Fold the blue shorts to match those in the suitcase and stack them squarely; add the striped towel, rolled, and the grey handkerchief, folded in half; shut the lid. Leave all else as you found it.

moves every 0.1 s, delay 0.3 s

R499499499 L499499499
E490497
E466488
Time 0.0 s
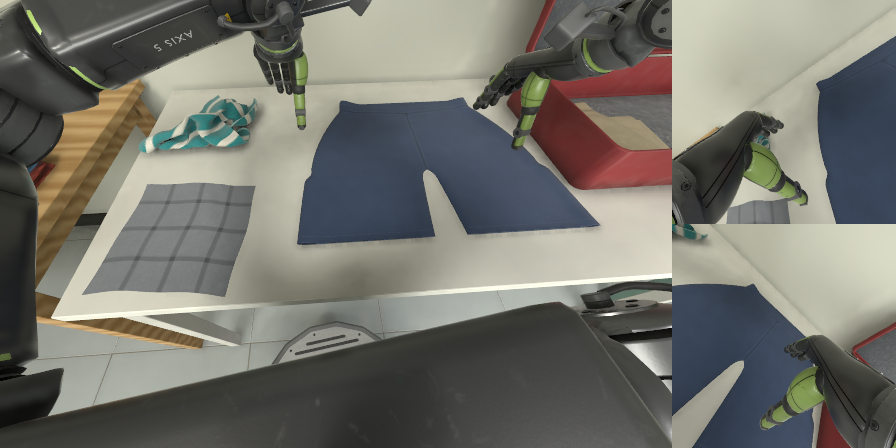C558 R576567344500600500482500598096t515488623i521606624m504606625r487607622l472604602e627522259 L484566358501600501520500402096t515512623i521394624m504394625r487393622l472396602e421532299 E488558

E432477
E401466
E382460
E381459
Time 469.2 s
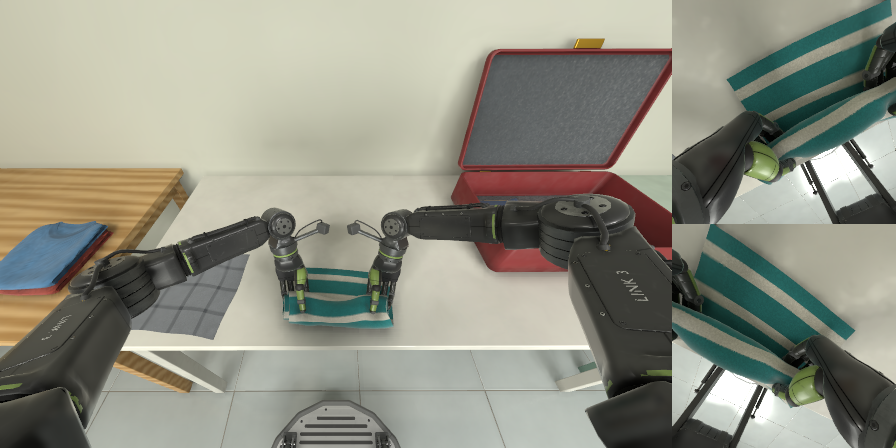C546 R526646316480548414501587548016t515532625i521564626m504561625r487557621l472559609e589564304 L481646317519547414500412452015t515467625i521437625m504438625r487443622l472441609e414589297 E500546

R500500501509500501500t500502499i500498500r500502500l500503500 L500500505510500500500t500499499r500498500l500498500
R500500502512500501500t500496500i500503500m500505500r500509500l500508500 L500500505513500500500t500505499i500497500m500496500r500491500l500493500
R500499502513500500500t500498500i500501500m500503500r500506500 L500499505514500500500t500503499i500499500m500498500r500494500l500495500
R500498503512500500500t500493499i500506499m500508499r500510500l500509500 L499499505512500500500t499507500i500494500m500494500r500491500l501492500
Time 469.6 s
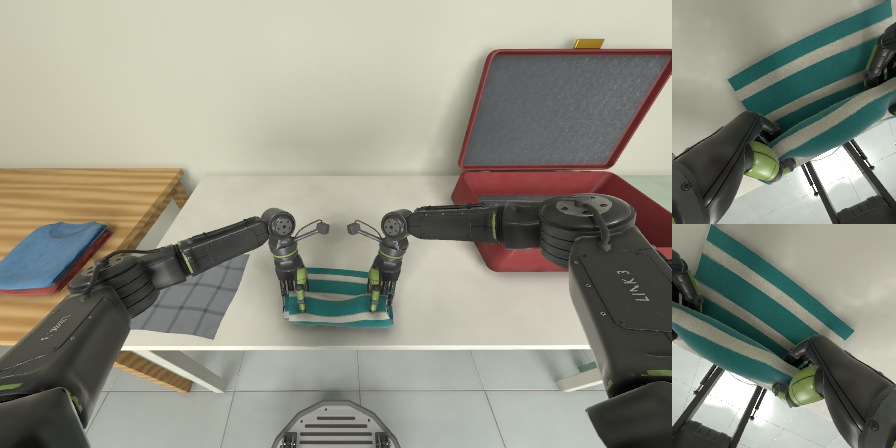C546 R526646317480551417501585552016t515532625i521564626m504561625r487557622l473558609e591563304 L481646318519551416500414448015t515468625i521437625m504438625r487443621l472441609e413589296 E500546

R500498504511500500500t500497499i500502499m500502500r500503500l500504500 L499498504510500500500t499503500i500498500m500498500r500497500l500496500
R500498504510500500500t500493499i500506499m500505500r501507500l500507500e503490499 L500498504510499500500t500506500i500494500m500494500r500493500l500492500
R500498503509500500500t500499500i500501500m500501500r501502500l500503500e501489500 L500498504510500500500t500501500i500499500m500499500r500499500l500498500
R499498504509500500500t500495500i500505500m500506500r500506500l500507500 L500498504509500500500t500506500i500495500m500494500r500494500l500493500e494494499
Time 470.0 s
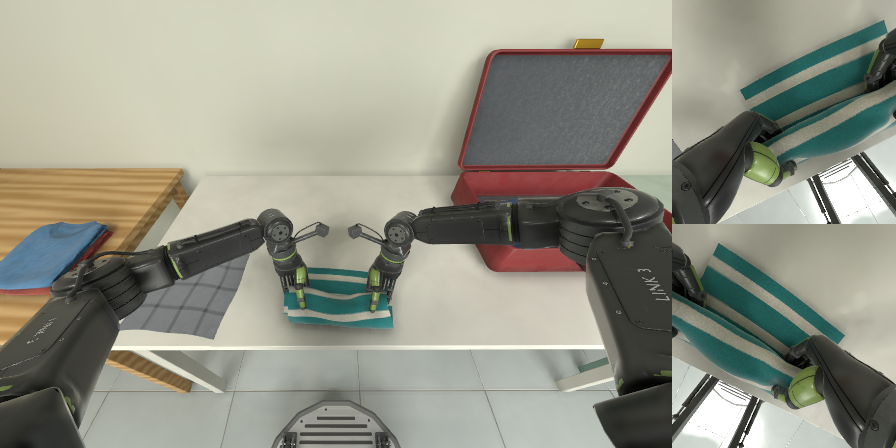C546 R526647319480565427500574567026t515526625i521568625m504568625r487567622l473568609e594559303 L481647321518566427500426433026t515474624i521432626m504433625r487433622l473433609e409588295 E500546

R499498504510500500500t500499500i500501500m500502500r500502500l500502500 L500498503510500500500t500501500i500499500m500499500r500499500l500498500e494495498
R500495504511500500500t500494500i500505500m500505500r500506500l500505500 L500495503511500500500t500506500i500495500m500494500r500494500l500494500
R501492503512500500500t500498500i500501500m500501500r500501500l500501500 L500492503512500500500t500501500i500500499m500499500r500499500l500499500
R501489501513500500500t500495500i500504500m500504500r500504500l500504500 L500489502513500500500t500505500i500496500m500495500r500495500l500495500
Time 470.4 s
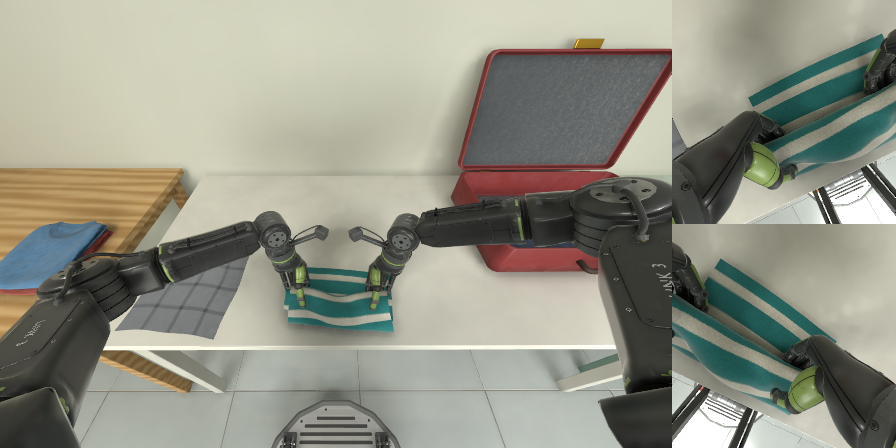C546 R526647322480575437500564577035t515522624i521572625m504572625r488573622l473575609e595555303 L481647323519576437500436423035t515478624i521428626m504428625r487428622l472426610e406586294 E500546

R500487498514500500500t500499500i500501500m500501500r500501500l500501500 L500488499513500500500t500501500i500499500m500499500r500499500l500499500
R500486497514501500500t500497500i500503500m500504500r500503500l500504500 L500487497514500500500t500504500i500496500m500497500r500496500l500496500
R500486496515501500500t500499500i500501500m500501500r500501500l500501500 L500486495515500499500t500501500i500499500m500499500r500499500l500499500
R500486495515500500500t500497500i500503500m500503500r500503500l500503500 L500486494515500499500t500503500i500497500m500497500r500497500l500497499
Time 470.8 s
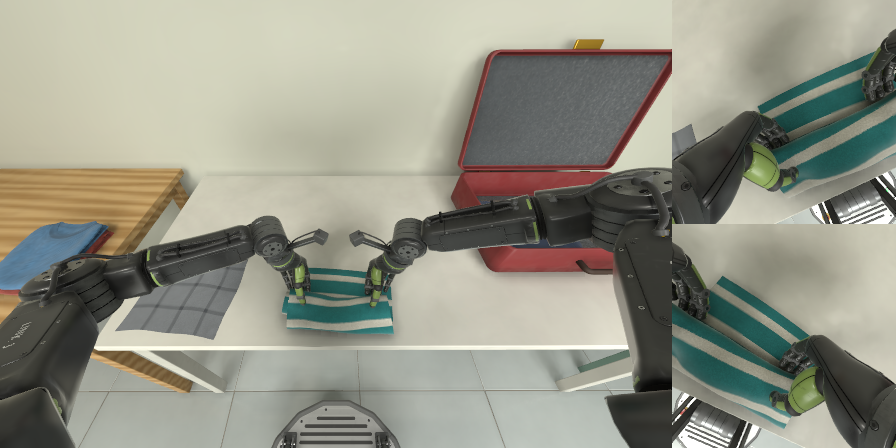C546 R526644324480586452500549587043t515518624i521576625m504576625r488576622l473578609e598550301 L481644325518586453500452412043t515482624i521424625m504424625r487424622l472422610e403585292 E500546

R500487494514500500500t500499500i500501500m500501500r500501500l500501500 L500487494514500500500t501501500i500499500m500499500r500499500l500499499
R500488493514500500500t501497500i500502500m500502500r500502500l500502500 L500487493514500500500t501503500i500498500m500498500r500498500l500498500
R500488491513500500500 L501488491513500500500
R500491493509500500500 L500491493509500500500
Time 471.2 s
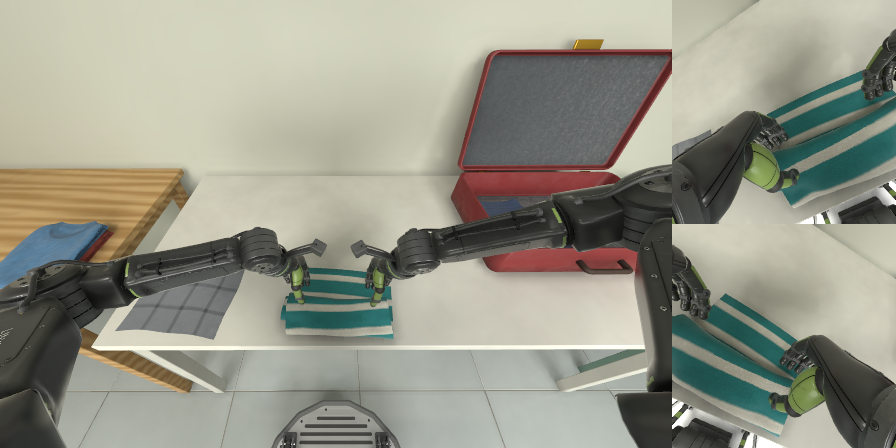C546 R526639323480594473500528596048t514516624i521578625m504579625r488579622l472581609e602549298 L481639325519594473500473404048t514484624i521422625m504421625r487421622l472419609e398584289 E500546

R500496497r500501500 L500496496i500499500
R500499499e498497501
hold
hold
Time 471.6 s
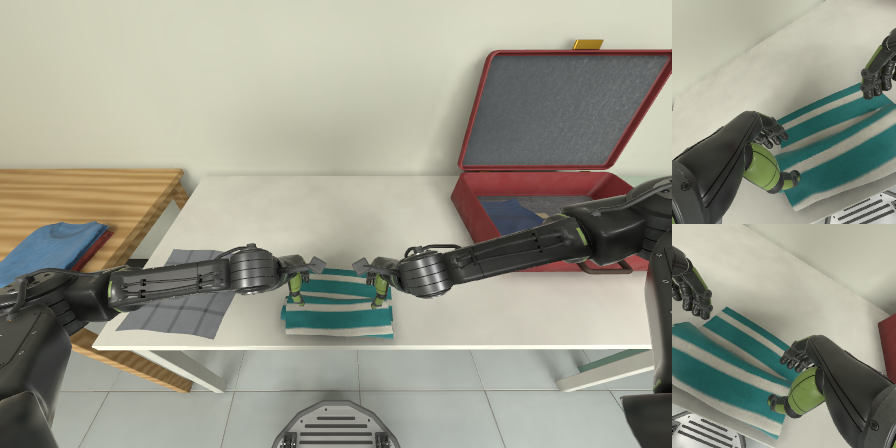C546 R526635322480597488501513599051t515513624i521579625m504580625r488580622l472582610e604551297 L481635323519597488500488401051t515487624i521421625m504420625r487420622l472418609e397585287 E500546

hold
hold
hold
L501499499
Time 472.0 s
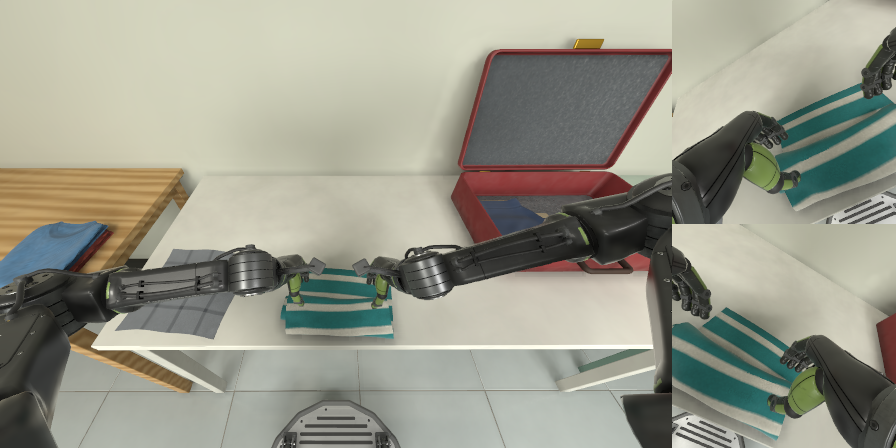C546 R526635321480597488500513599051t515513624i521579625m504580625r488581622l472582610e604550297 L481634323519597488499488401052t515487624i521420625m504420625r487420622l472418609e396585287 E500546

Le501497502
L500499499
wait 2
R500500491504500500500i500501500m500501500r500501500l500501500 L501500491503500500500t500501500i500499500m500499500r500498500l500499500
R500501484507500499500t500499500i500502500m500502500r500502500l500502500 L501501483506500500500t500502500i500498500m500498500r500497500l500497500
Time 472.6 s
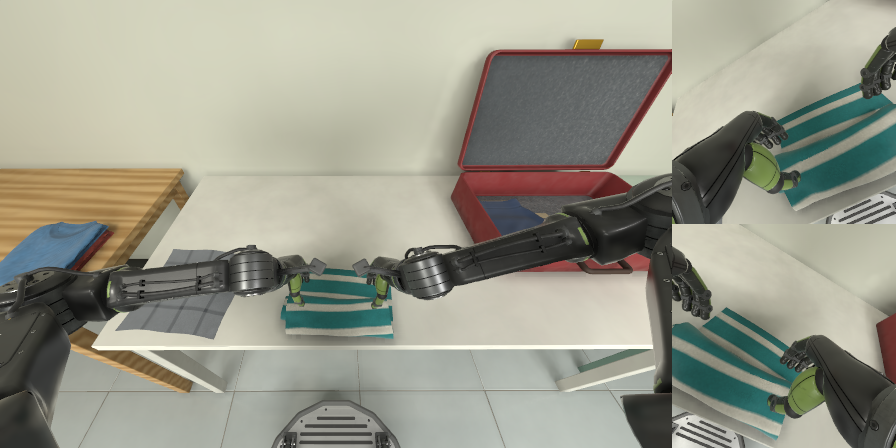C546 R526635321480597488500513599051t515513624i521579625m504580625r488581622l472582610e604550297 L481635323519597488499488401052t515487624i521420625m504420625r487420622l472418609e397584287 E500546

R501503481508500499500 L501502480508500500500m500498500
R501505482508500500500t500498500i500502500m500502500r500502500l500502500 L501504482508500500500t500503500i500497500m500497500r500498500l501498500
R500507483509500500500 L501507483508500500500t500502500
R500508485510500500500t500496500i500503500m500503500r500503500l500503500e501530497 L501508484509500500500t500504500i500496500m500496500r500496500l501498500
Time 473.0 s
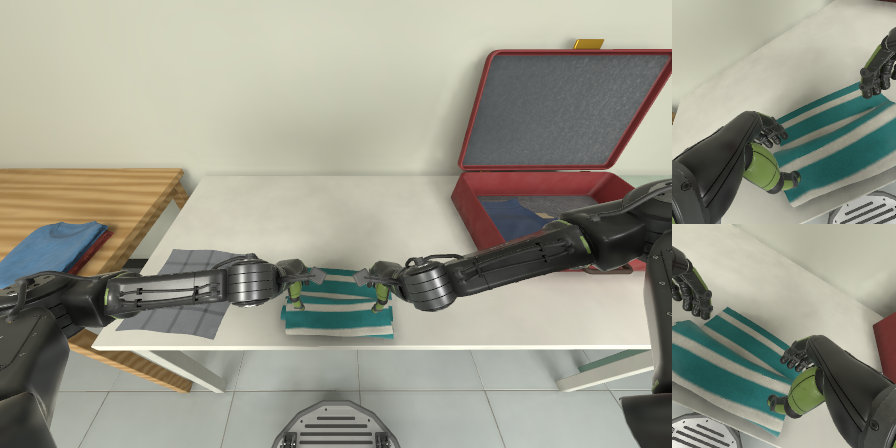C546 R526635318481598493500507600052t515513624i521580625m504581625r487581622l472583610e604552297 L481635319519598492499492400053t515488624i521419625m504419625r487418622l472416609e396586286 E500546

R500508487509501500500t500497500e500531496 L501508487509500500500l500498500
R501508490508501500500t500496500i500505500m500504500r500504500l500503500 L501508490508500500500t500505500i500496500m500495500r500495500l500495499
R500509492507500500500l500502500 L500508492507500500500m500497500
R500510493507500500500t500495500i500505500m500504500r500504500l500503499e498522496 L500509493506500500500t500505500i500495500m500495500r501495500l500496499
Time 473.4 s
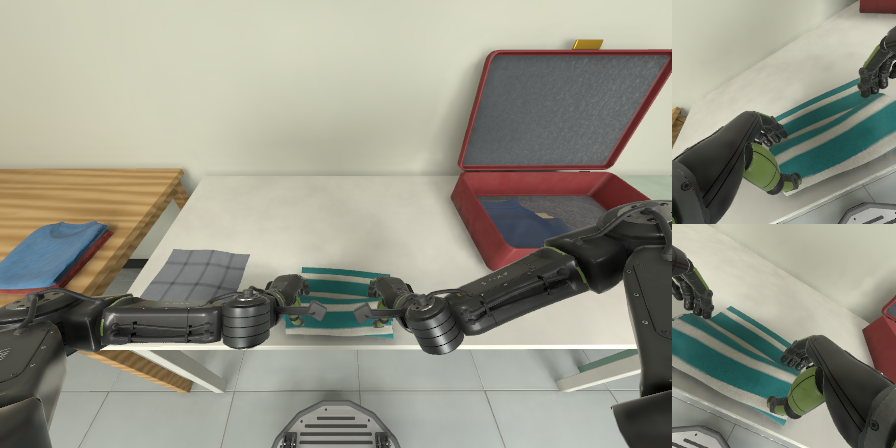C546 R526638312481598506500494600057t515511624i521583625m504583625r487584622l472586609e604562296 L482638313519598505499505400060t515490624i521416625m504416625r487416622l473414609e396591282 E500546

R500510495507500500500m500503500e501522494 L500510494506500499500
R500510496506500500500r500502500l500502499e500521493 L500511495506500499500l500498499
R500511497505500500500m500501500r500501500l500503499e500519493 L500511497505500500500r500499500
R500513498t500502500i500498500m500499500r500499500l500501500e501517492 L500513498t500499500r500502500l499500500
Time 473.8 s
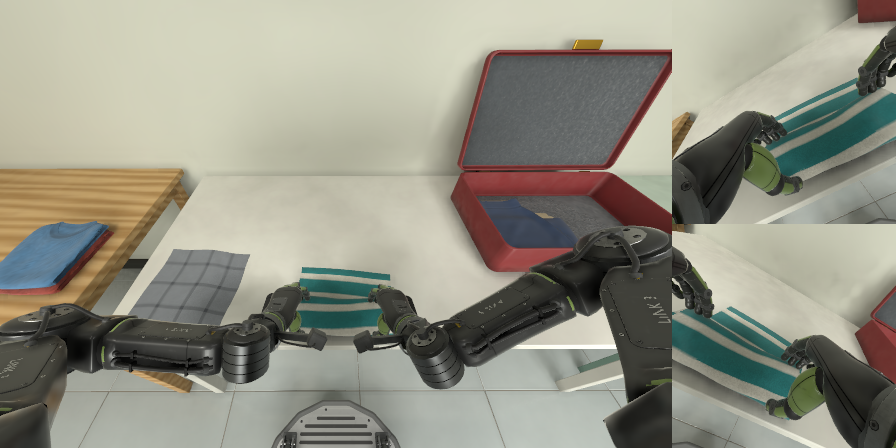C546 R526643309481596518501481598068t515505624i521589625m504588625r487589622l472589609e603575294 L482642310519597517499517402072t515496624i521410625m504410625r488409622l473408608e396597277 E500546

R500514500500500500500t500502500e504515491 L500514500500500500500t500494500i500503500m500502500l499499500
R501514502498500500500t500505500i500495500m500495500r500495500l500497500e505512490 L500514502498500500500t500496500i500505500m500505500r500504500l500502501
R501509502t500510500i500494500m500497499r500493500l500494500e504507493 L501509502t500498500i500501500m500501500r500505500l500503500
R500503502t500504500m500496500r500496500l500497500 L500504502t500488500i500506500m500504500r500506500l500505501
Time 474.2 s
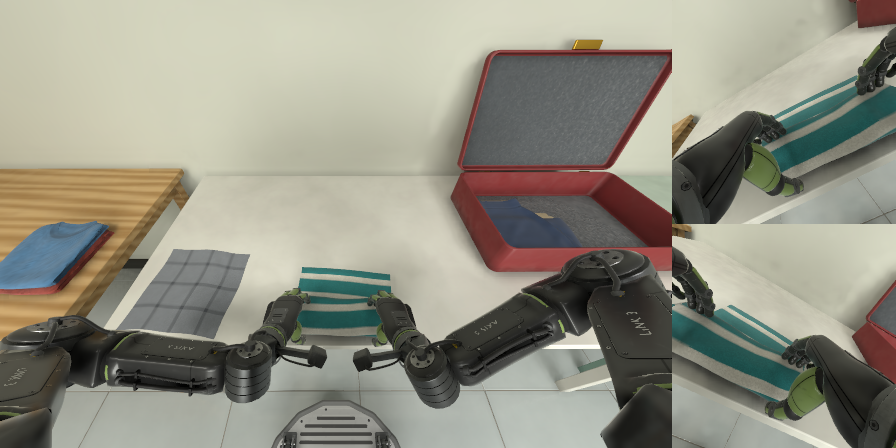C546 R526648308481595524501476597069t515505624i521589625m504589625r487589622l472590609e604582291 L482648309519596522499523403073t515497624i521409625m504408625r488409622l473409609e396599275 E500546

R500502501t500507500i500495500r500493500l500495500 L500502501t500497500i500503500m500504500r499503500l500501500
R500502501t501515499i500491500m500495500r500493500l500495500 L500501502t500492500i500506500r499506500l500503500
R500502501t502527495i500484499m500492499 L500502502t500501500m500504500r500504500
R500501502t502533490i499479496m500488498r500493500l500496500 L500502503500500500500t500490499i500506500r500505500l500504500
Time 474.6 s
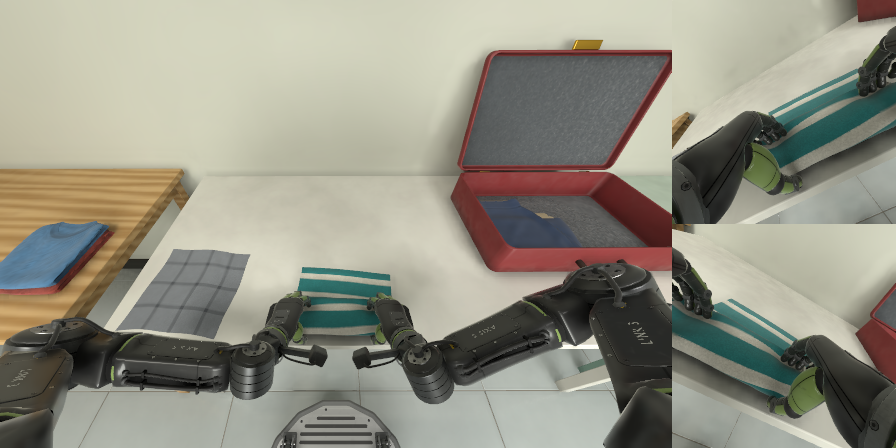C546 R526652310481596523500477597058t515512624i521584625m504585625r487585622l473585609e605584289 L482651310519596521499522402063t515491625i521413625m504412625r488413622l473413609e396600275 E500546

R500502502t501522493i499483497m500488499r500491500l500493500 L500502503t501476495i499513499m500507499r500505500l500504500
R500502501t500509497i500490498r500491500l500492500 L500502503500500500500t503463489i499520497m500511499r500505500l500504500
R501502501t499498502i500496500m500495500r500495500l500496500 L500502502t503470490i499519496m500512498r500507500l500506500e501498503
R501503501500500500500t498488504i500501500m500498500l500501500 L500502501500500500500t501487496i500513497m500510499r500509500l500509500e501498503
